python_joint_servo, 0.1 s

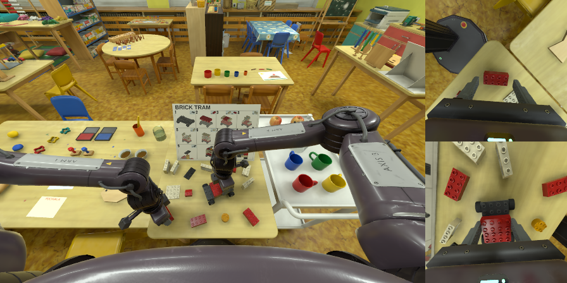R joints 85 20 -109 104 -71 -9 61, 388 -43 55, -1 0 -100, -93 -36 1, 62. L joints 90 53 -124 133 -64 -23 113, 277 195 51, 0 0 -100, 78 63 0, 76. Torso joints 704. Base. Head -1 50. Camera 132 0 671, 64 -1 -77, -1 -100 0
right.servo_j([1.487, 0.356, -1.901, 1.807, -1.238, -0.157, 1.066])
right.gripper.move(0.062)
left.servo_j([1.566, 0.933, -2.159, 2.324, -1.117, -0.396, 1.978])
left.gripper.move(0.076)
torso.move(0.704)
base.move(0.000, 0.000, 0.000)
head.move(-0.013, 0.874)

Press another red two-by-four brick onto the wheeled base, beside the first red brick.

right.servo_j([1.476, 0.354, -1.908, 1.795, -1.228, -0.165, 1.057])
right.gripper.move(0.053)
left.servo_j([1.553, 0.921, -2.159, 2.305, -1.107, -0.399, 1.970])
